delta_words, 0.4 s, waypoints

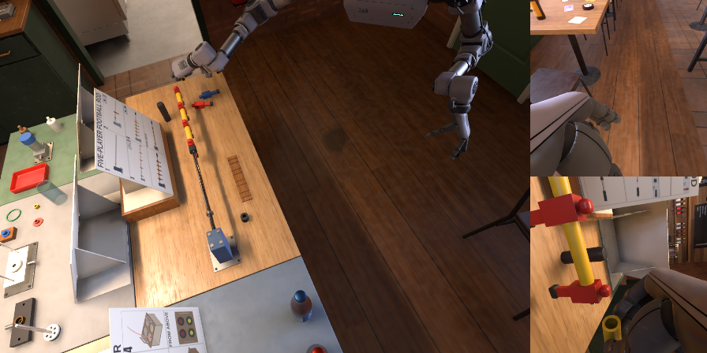R -491 859 1191, -35 73 59, -89 -6 -45, 15, tips 15 31 124, 22 62 126, 5 59 125, -12 43 56, -28 40 51. L 570 958 750, -50 86 -8, -65 -31 70, 96, tips 15 12 123, 26 -105 124, 5 -106 125, -16 -106 122, -40 -102 103. Base. Camera 1873, -9 82 56, 99 11 0

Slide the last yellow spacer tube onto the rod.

R left 53 down 36 away 23 cw 8 tipleft 1 close 14t502514496i499491497m500495498r500499501l500500500 L right 0t500500500i500500500m500500500 B500500500
